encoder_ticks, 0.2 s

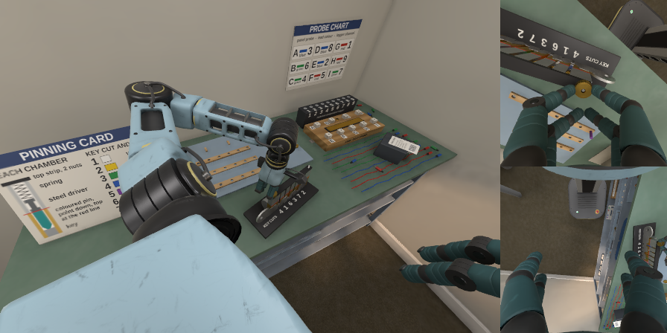R joints 128 29 -82 115 132 -98 2, 282 -43 406, 0 0 -100, 0 100 0, 112, tips 19 -66 131, 19 66 131, -19 66 131, -19 -66 131. L joints 23 92 -33 136 -98 86 -105, 318 332 141, -4 7 -100, -87 -49 0, 19, tips 19 17 131, 19 -18 131, -19 -7 128, -19 9 128. Torso joints 768. Base. Head 59 47. Camera 94 70 618, 35 58 -73, 86 -51 0
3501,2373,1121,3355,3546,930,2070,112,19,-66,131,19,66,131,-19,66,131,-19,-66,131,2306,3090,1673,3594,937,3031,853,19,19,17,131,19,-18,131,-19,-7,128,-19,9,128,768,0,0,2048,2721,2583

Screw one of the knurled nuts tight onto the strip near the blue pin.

3500,2373,1121,3354,3546,930,2070,112,19,-66,131,19,66,131,-19,66,131,-19,-66,131,2300,3092,1675,3599,899,3007,407,4,19,12,130,19,-8,128,-19,-9,129,-19,10,129,768,0,0,2048,2721,2583
